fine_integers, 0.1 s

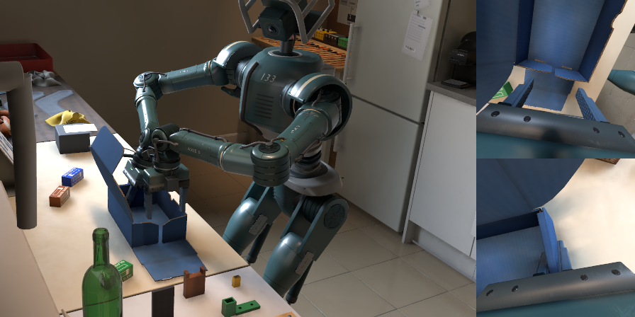R 472 -129 784, 40 -2 -92, -3 -100 0, 9. L 446 121 873, -1 -1 -100, -100 1 1, 83. Base. Camera 989 1398 1602, -47 -80 -38, -87 48 6
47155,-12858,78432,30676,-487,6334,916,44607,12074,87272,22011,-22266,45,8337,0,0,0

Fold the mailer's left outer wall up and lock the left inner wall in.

47160,-14019,78428,30611,-473,6442,649,45333,16874,87372,23965,-19987,-35,6571,-11,-15,-2
